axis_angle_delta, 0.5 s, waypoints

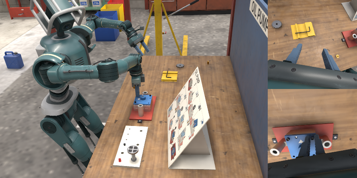R 413 -3 936, 0 0 -100, -15 99 0, 15. L 409 347 1033, 58 -27 -77, -43 -91 0, 59. Base. Camera 680 -1291 1743, -19 84 -51, 98 17 -8

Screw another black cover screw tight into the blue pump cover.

right position: 0.0 0.0 0.0; rotation: 0.02 0.01 -1.00 8.1; gripper: 0.0
left position: 0.0 0.0 0.0
